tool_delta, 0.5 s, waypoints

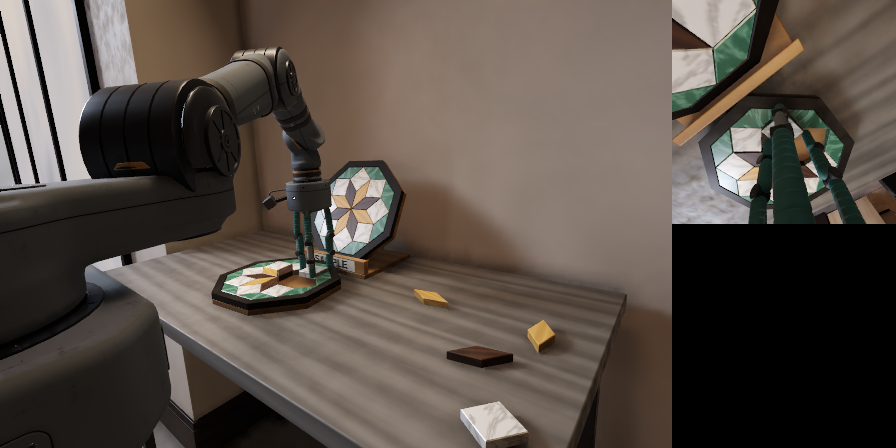R -67 274 832, 0 100 0, 81 0 -59, 58. Base. Camera 317, -1 21 98, 100 6 0

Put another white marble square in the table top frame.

R501501503500500500515
